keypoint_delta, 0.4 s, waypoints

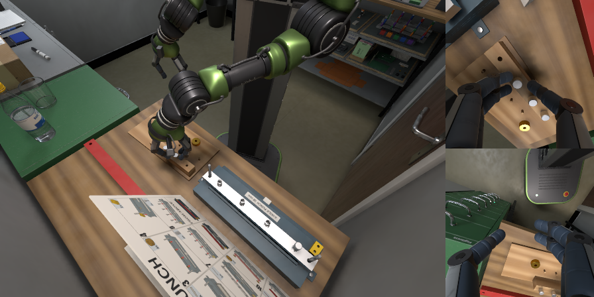R -180 501 678, 0 100 0, 96 0 -27, 44, tips 0 -31 145, 12 30 147, -12 30 147. L -137 544 361, 0 100 1, -98 0 -18, 22, tips 0 20 145, 12 -19 147, -12 -19 147. Base. Camera 604, 1 82 58, 100 -2 0

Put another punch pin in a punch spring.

R500500500495500501504500499t500500500i500500500m500501500 L500503501508499500491499497t500496500i500505500m500506500 B500500500
